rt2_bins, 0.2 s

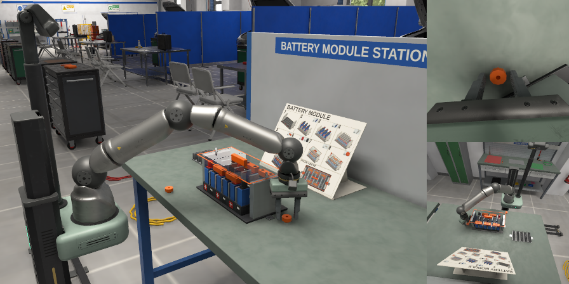R 540 -448 23, 0 0 -100, -86 50 0, 47. Base. Camera -237 -1271 634, 50 81 -31, 85 -53 -2

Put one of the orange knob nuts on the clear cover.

0 128 128 125 128 128 128 147 128 128 128
